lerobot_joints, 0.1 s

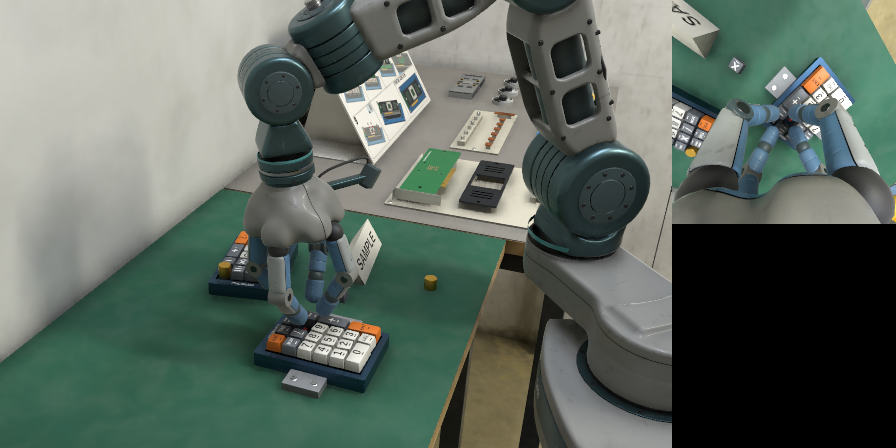R joints 70 -81 14 107 -3 65 -55, 442 -81 57, -11 0 -99, 35 94 -4, 24, tips 0 -21 157, 22 0 158, 0 22 157, -23 0 158. Torso joints 527. Base. Camera 405 638 530, 0 -89 -46, -100 -1 1
{"j1.pos": 70.2, "j2.pos": -81.4, "j3.pos": 14.0, "j4.pos": 107.0, "j5.pos": -3.1, "j6.pos": 65.3, "j7.pos": -55.4, "grip.pos": 15, "thumb_x.pos": 0.0, "thumb_y.pos": -21.1, "thumb_z.pos": 157.4, "index_x.pos": 21.8, "index_y.pos": 0.0, "index_z.pos": 157.5, "middle_x.pos": 0.0, "middle_y.pos": 22.0, "middle_z.pos": 157.4, "ring_x.pos": -22.8, "ring_y.pos": 0.0, "ring_z.pos": 158.1, "t1.pos": 526.5, "forward.pos": 0.0, "left.pos": 0.0, "turn_left.pos": 0.0}

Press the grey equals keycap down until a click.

{"j1.pos": 69.7, "j2.pos": -91.4, "j3.pos": 7.7, "j4.pos": 115.0, "j5.pos": 21.5, "j6.pos": 59.6, "j7.pos": -65.9, "grip.pos": 9, "thumb_x.pos": 0.0, "thumb_y.pos": -16.0, "thumb_z.pos": 157.5, "index_x.pos": 16.7, "index_y.pos": 0.0, "index_z.pos": 157.5, "middle_x.pos": 0.0, "middle_y.pos": 16.9, "middle_z.pos": 157.4, "ring_x.pos": -16.5, "ring_y.pos": 0.0, "ring_z.pos": 157.5, "t1.pos": 526.8, "forward.pos": 0.0, "left.pos": 0.0, "turn_left.pos": 0.0}
